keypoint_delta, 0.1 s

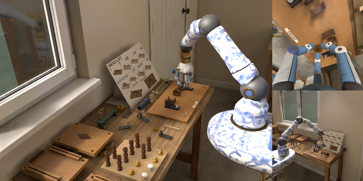R 253 792 1517, 0 100 -1, -7 1 100, 19, tips 0 -17 145, 16 9 146, -15 8 145. Base. Camera 893, -2 47 88, 100 5 0

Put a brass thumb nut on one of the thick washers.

R535503549493501518508500487t500511495i485491491m514494493 B500500500
